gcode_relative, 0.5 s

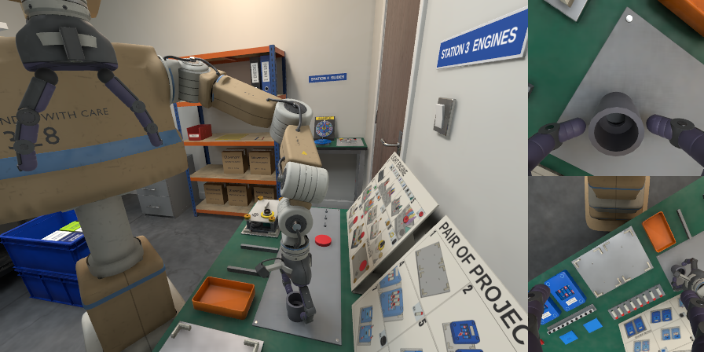R 284 10 1228, 0 0 -100, 0 100 0, 126, tips 0 -74 146, 0 74 147. L 387 280 813, 0 0 -100, -93 37 0, 55, tips 0 36 135, 0 -36 135. Base. Camera 674 -28 1287, -72 60 -34, 66 75 -7

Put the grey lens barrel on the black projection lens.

T2 G91 G1 X0.0 Y0.0 Z0.0 A0.0 B0.0 C0.0 S43.7
T2 M100 (thumb) 0.0 -4.3 -4.4
T2 M100 (index) 0.0 7.6 -4.9
